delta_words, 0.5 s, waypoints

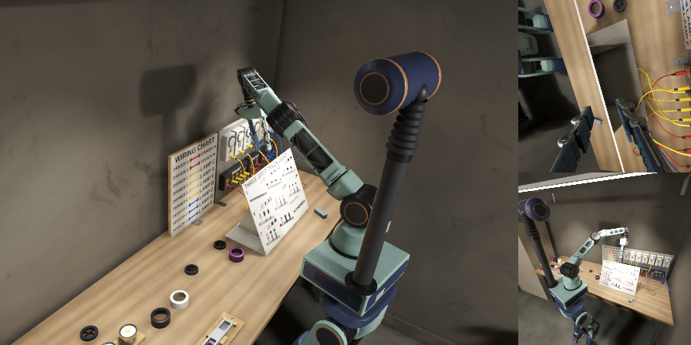R 85 688 1494, 31 93 -18, -82 36 46, 40. Base. Camera 1036, 5 48 88, 99 -10 0

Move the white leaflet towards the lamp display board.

R right 7 away 18 tipaway 4 cw 13 tipleft 4 open 5 B500500500
